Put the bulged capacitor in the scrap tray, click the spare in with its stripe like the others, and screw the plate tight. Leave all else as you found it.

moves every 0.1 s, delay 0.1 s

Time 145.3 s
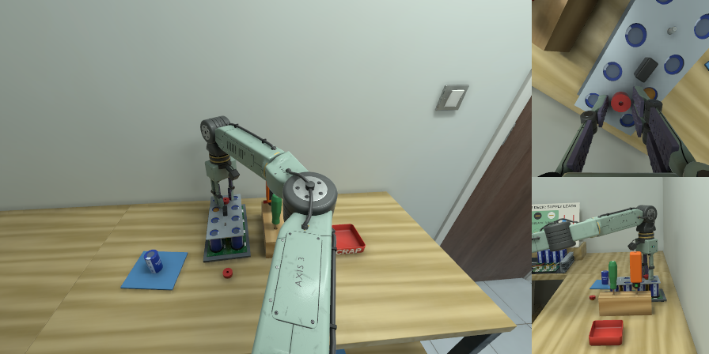C531 R464617401500600500418500442035e518567329

R500500500500554500500
R500500500500555500500
R500500500500554501500e500495499
R500500500500555501500
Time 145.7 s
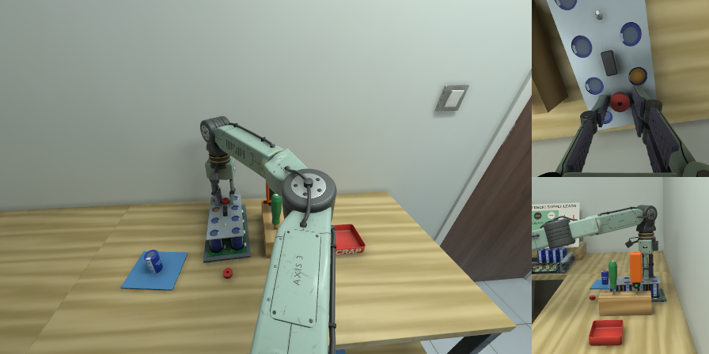C531 R464617401500600500402500520035e517566329

R501500499500554500500
R500500500500555500500e500494498
R500500500500555500500
R500500500500554500500e498492498
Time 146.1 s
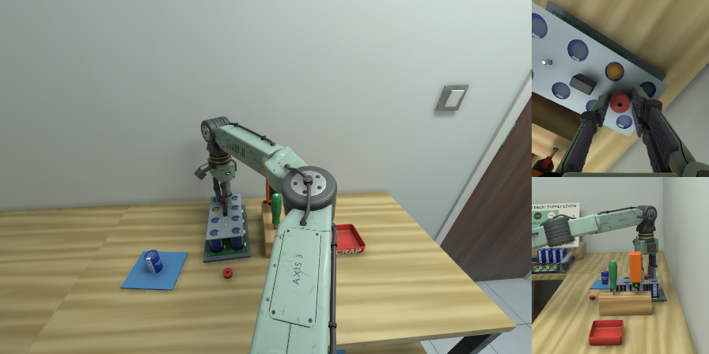C531 R464617401500600500457500590035e517563328

R500500500500554500500
R500499500500555500500
R500500500500551500482e499494498
R500500500500533500500
